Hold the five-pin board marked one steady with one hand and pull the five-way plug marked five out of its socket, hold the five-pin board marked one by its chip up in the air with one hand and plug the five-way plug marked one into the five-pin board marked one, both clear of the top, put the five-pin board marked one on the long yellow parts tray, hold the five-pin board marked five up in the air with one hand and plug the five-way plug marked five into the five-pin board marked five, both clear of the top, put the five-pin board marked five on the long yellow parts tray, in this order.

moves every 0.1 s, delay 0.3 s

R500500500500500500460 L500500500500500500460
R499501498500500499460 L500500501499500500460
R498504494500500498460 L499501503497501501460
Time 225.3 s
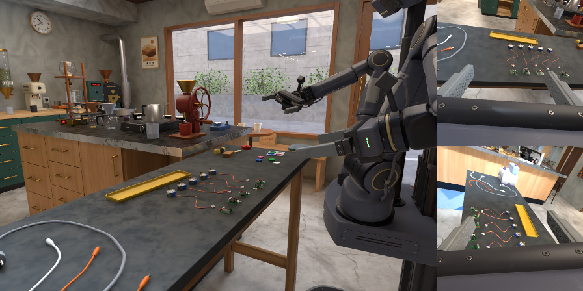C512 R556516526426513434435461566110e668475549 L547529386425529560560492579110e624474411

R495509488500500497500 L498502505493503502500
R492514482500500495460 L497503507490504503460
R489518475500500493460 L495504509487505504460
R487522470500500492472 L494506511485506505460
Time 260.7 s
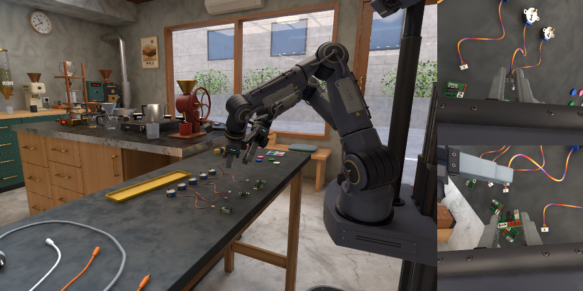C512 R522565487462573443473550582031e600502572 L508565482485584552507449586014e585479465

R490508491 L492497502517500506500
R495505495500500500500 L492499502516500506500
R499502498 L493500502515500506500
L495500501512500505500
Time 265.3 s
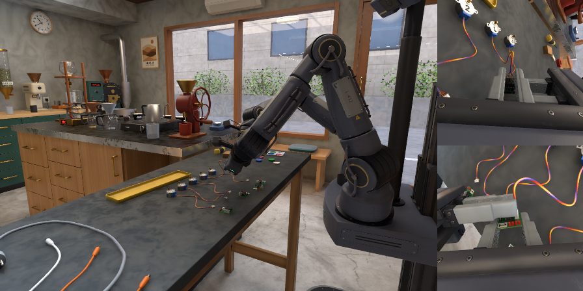C512 R515570482466575443475551582031e591507567 L509567485472550582536426557014e575477448

L504505500
L505504499
L506501500
L508499502
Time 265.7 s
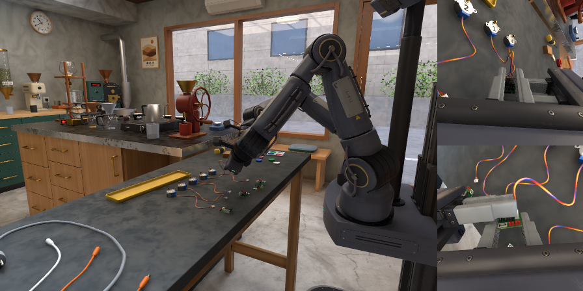C512 R515570482466575443475551582031e591507567 L509567486473550582536426557014e574478448

L507501502
L506503501
hold
L506503501499502499500
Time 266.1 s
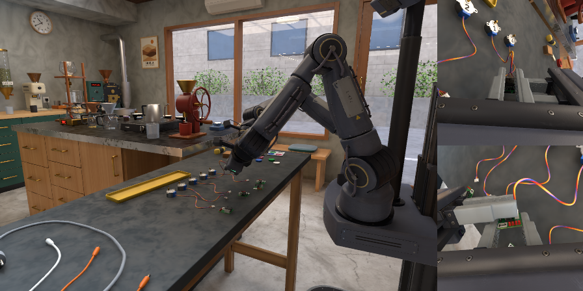C512 R515570482466575443475551582031e591507567 L509567485472550582536426557014e575477448

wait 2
L503500501
L500498501
L497497501
L496496500
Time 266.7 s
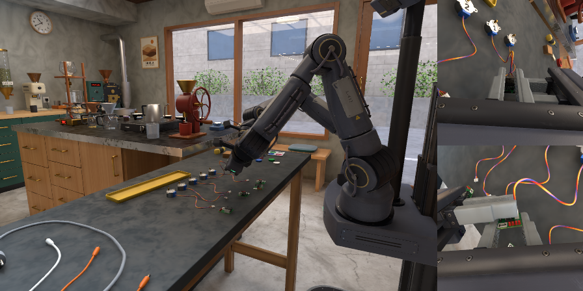C512 R515570482466575443475551582031e591507567 L509567485472550582536426557014e574478448

L497497500
hold
hold
L501499500e500501504
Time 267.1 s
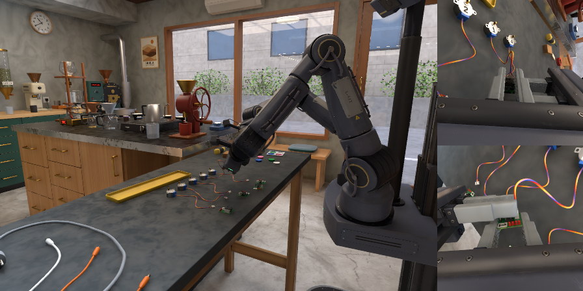C512 R513569482464574443475551582031e591507567 L508566486475551582536426557014e574478448

L502500500500499501513
L502500500
hold
hold
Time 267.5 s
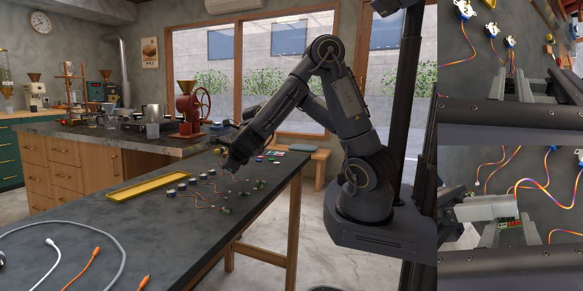C512 R514569482464574443475551582031e591507567 L508566486474551582536426557014e574478449

hold
hold
L501499500500501500500
L501499500499503498500
L501498499497506495500
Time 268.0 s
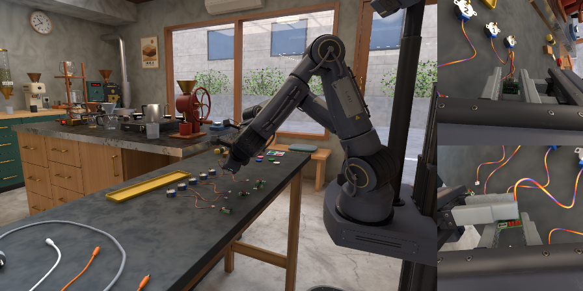C512 R514569482464574443475551582031e591507567 L508566486474551582536426557027e574478449

L501497499495510493500
L501496498494512491500
L502497498493513490500
L503497497494513490500
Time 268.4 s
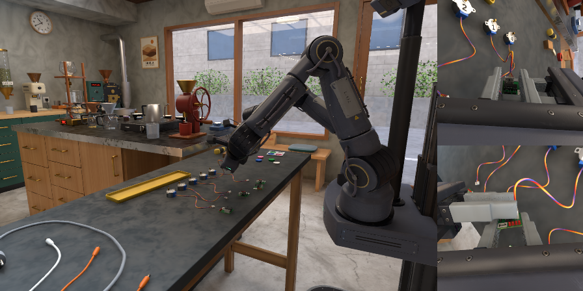C512 R514569482464574443475551582031e591507567 L508566485485555582537426557027e572479450

L504498497494513490500
L505498497494512491500
L506499498496508494500
L506500499498505497500
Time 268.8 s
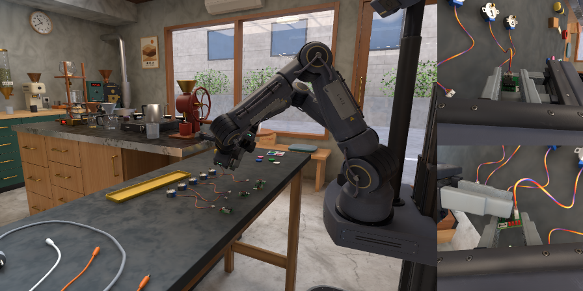C512 R514569482464574443475551582031e591507567 L509565484510564577536426557027e566483454

L506501500
L505502501
L504502502500500500500
L502501502
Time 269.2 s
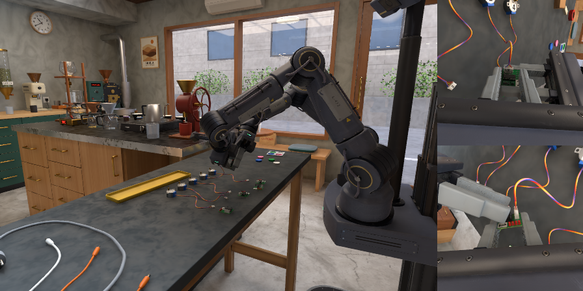C512 R514569482464574443475551582031e591507567 L511565483520566572537426557027e564485455

hold
L501500501500500500488
hold
hold
hold
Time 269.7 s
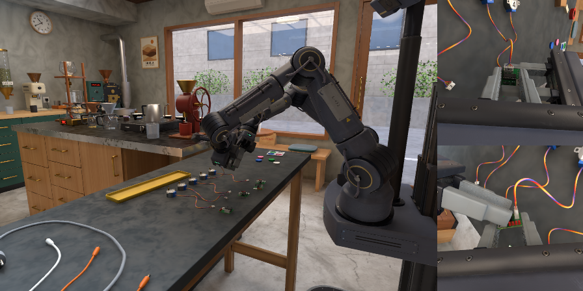C512 R514570482464574443475551582031e591507567 L511566484521566572537426557027e564485456

hold
hold
L502500501500500500492
hold
hold
R501499500500500500511
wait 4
R501499500
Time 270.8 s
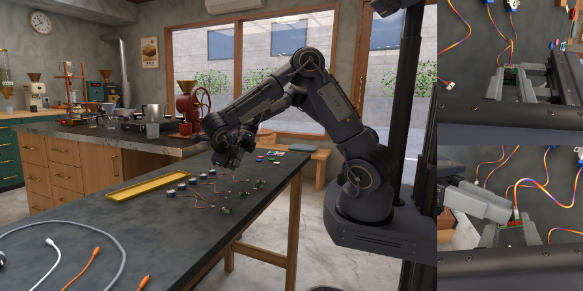C512 R514570482465574443475551582031e591507567 L511566484521566573536426557019e564485456

R502497502
R505492506
R508487510
R509483513
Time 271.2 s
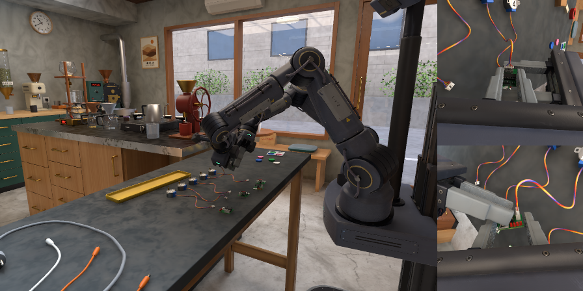C512 R514569482465574443475551582042e591507567 L511566484521566572537426557019e564485456

R506485514497499500500e508509519
R499491515493497500500e500527526
R493498514491495500500e494537526
R492501511490495500500e492540521 L500499500
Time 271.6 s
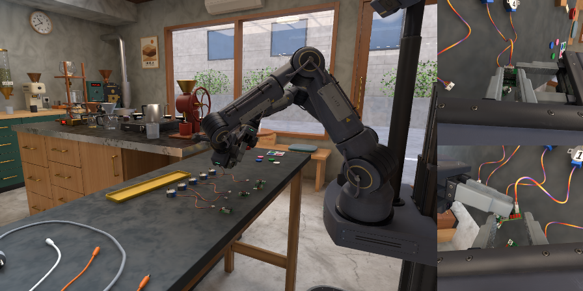C512 R517563487464574443475551582042e596507572 L511566484521566572537426557019e564485456

R494501508495490507485e493536516
R498500503505480519500e494526509
R500499500512474527500
R501500499513473529500
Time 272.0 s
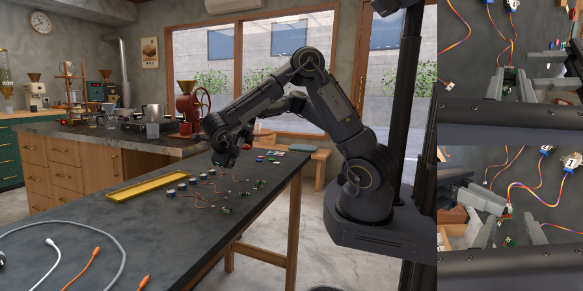C512 R514563493469566431468561573042e594522582 L511566484521566572537426557019e564485456

R501500500513473529500
R501500500513472530500
R501499499513473530500
R501499500513473530500
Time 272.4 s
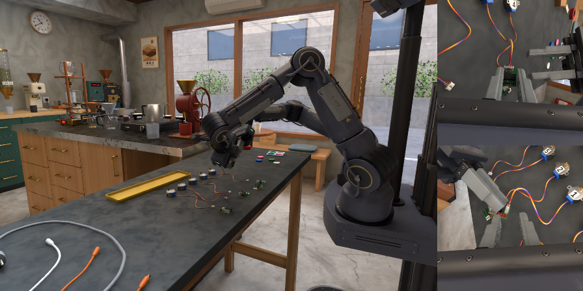C512 R513563493470564430424528558027e592530584 L511566484521566572537426557019e564485456

R501499500514472530500
R501500500513473529500
R500501498510479523500
R500502496505490512500
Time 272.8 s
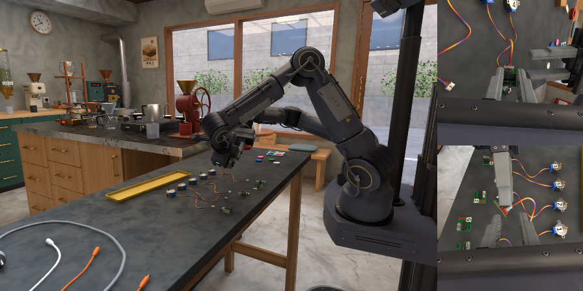C512 R513563493469564430405479522027e590537584 L511566484521566572537426557019e564485456

R499504493
R497508491
R497508491500500499500
R498505493
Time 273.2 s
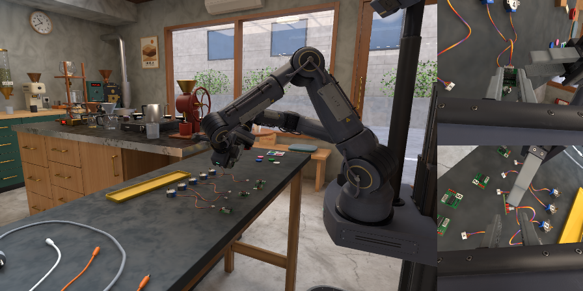C512 R513564492469564430412452495027e588540584 L511566484521566572537426557019e564485456

R499503495
hold
hold
hold
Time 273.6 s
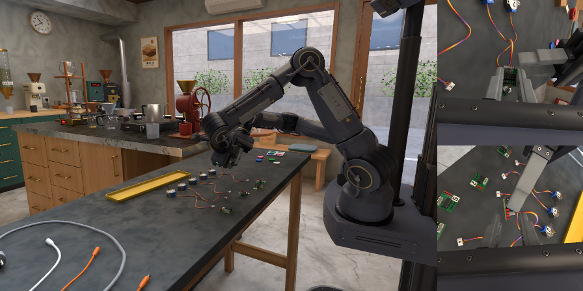C512 R511567488470565430412453495027e586541582 L511566484521566572537426557019e564485456

R500501499
R500502499500500501500
R500503498
R500503498501499501500
hold
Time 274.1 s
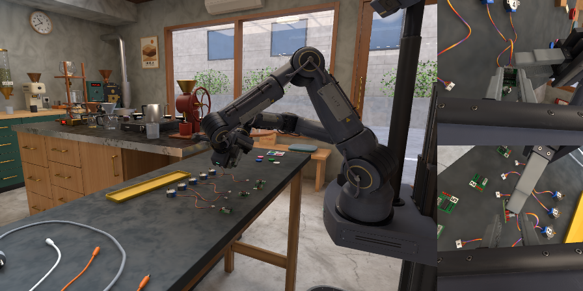C512 R511568488469564430412453495027e586542582 L511566484521566572537426557019e564485456

R501500500500500500500
hold
R501499500500500500480
hold
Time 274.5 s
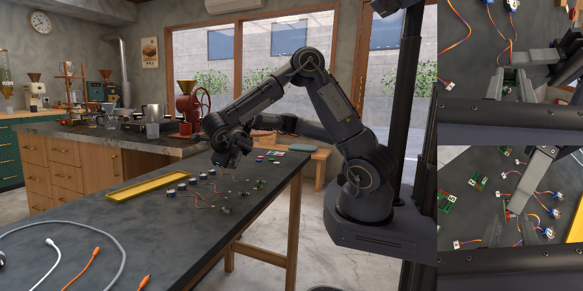C512 R511569487469565430413452494027e586542581 L511566484521566572537426557019e564485456

hold
hold
hold
hold
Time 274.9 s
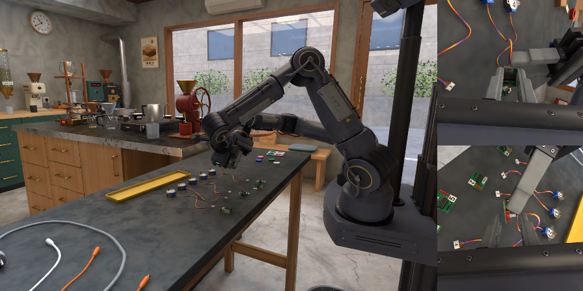C512 R511569488469565430412452494019e585542581 L511566484521566572537426557019e564485456

hold
hold
hold
hold
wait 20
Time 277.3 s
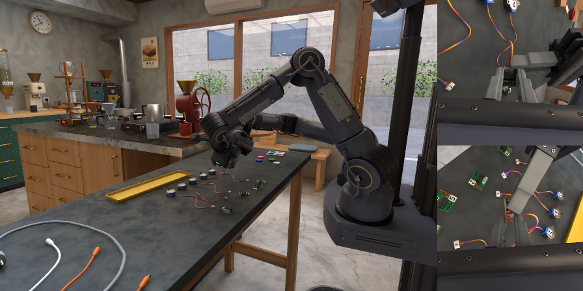C512 R511569488469565430412452494012e586542581 L511566484521566573536426557019e564485456

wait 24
R501499500500500500512
hold
hold
hold
R501500499
hold
hold
hold
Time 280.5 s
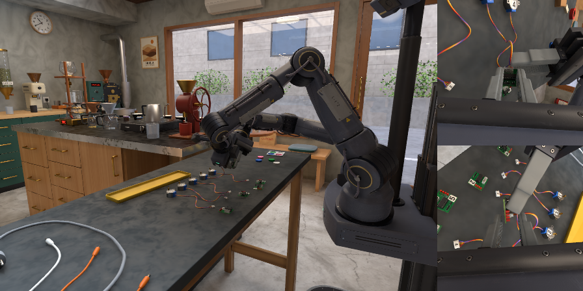C512 R511569488469565430412452494024e585542581 L511566484521566572537426557019e564485456

R502497502
R503494505
R506490510
R507487514
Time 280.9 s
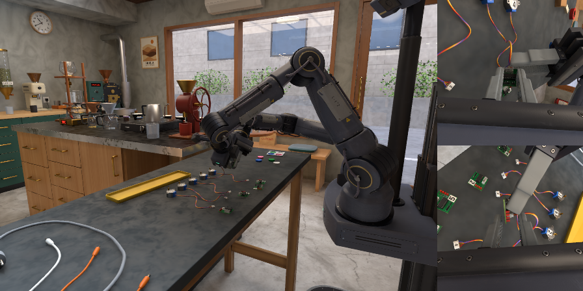C512 R511568488469565430412452494024e586542581 L511566484521566572537426557019e564485456

R509481517 L501499500500500501500
R510478520 L499499501501501502500
R510478519 L496499502502503505500e496503504
R508480515 L492500503503505508500
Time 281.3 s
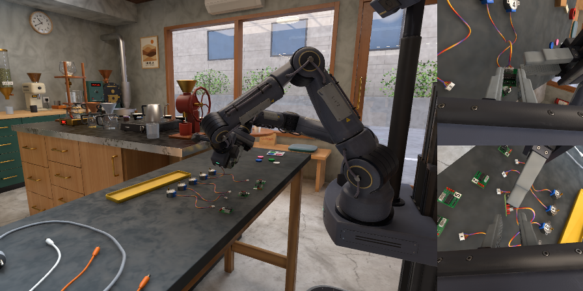C512 R513563494469565430412452494024e589540585 L511566484520566572537426557019e564485456

R506485510 L489500505504506511500
R504491506 L486499506505507513500
R502494503 L484499507506508515500
R501497501 L484500507506509516500
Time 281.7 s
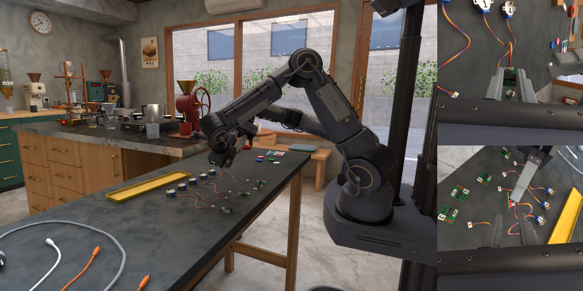C512 R516555501469565430412452494024e594536588 L508566486518565574549429551019e562486456

L484500506505508516500
L484499506505508516500
L485499507505508516500
L484500507505508516500e491509502
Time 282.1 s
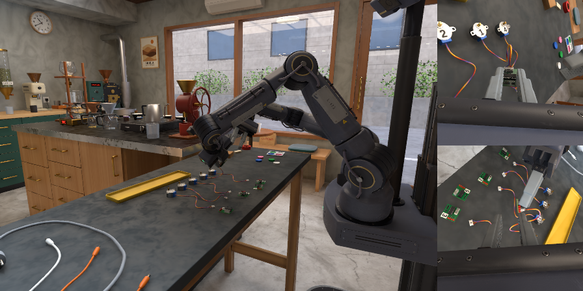C512 R517553501469565430412452494024e595536589 L500566489513562577570439537019e559488455

L485499507505508516500e491509503
L484499507505508516500
L484499507504507516500
L484500506504507516500
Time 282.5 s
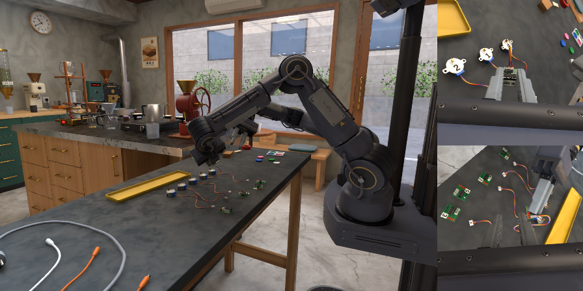C512 R517553501469565430412452494024e595536589 L493566492509559580587456523019e555491455

L483502507504507516500
L482504507503506514500
L480507508502505512500
L479510509502504510500
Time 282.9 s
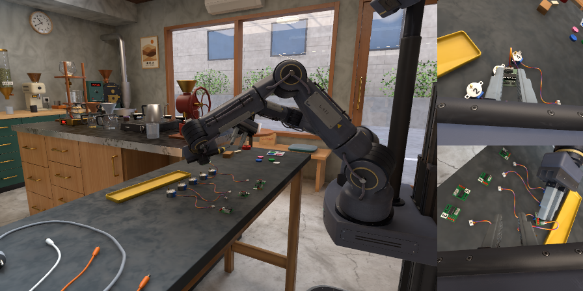C512 R517553501469565430412452494024e595536589 L485567495504556583597477511019e551495455

L478512509502503509500
L478512509502502508500
L480510508501502506500e486522506
L482509507501502505500
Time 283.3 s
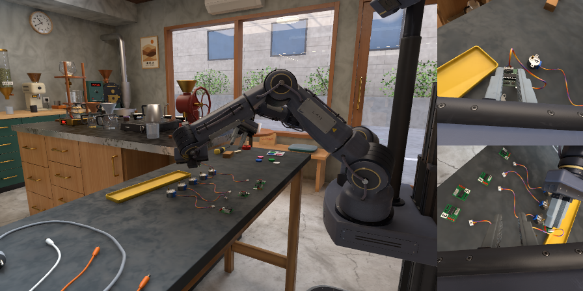C512 R517553501469565430412452494024e595536589 L475571499501554584600493503019e544502455

L485508508
L486507507
L489505506
L491504505
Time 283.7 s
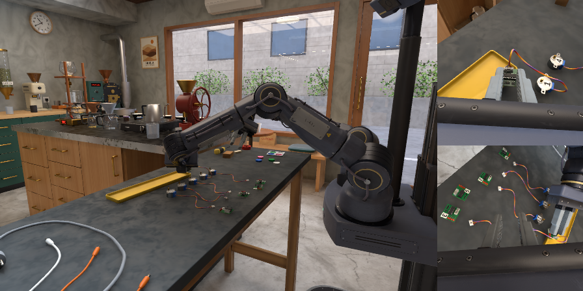C512 R517553501469565430412452494024e595536589 L467576502500553585600500500019e538511457

L492503504
L493502502
L494501501
L495501502
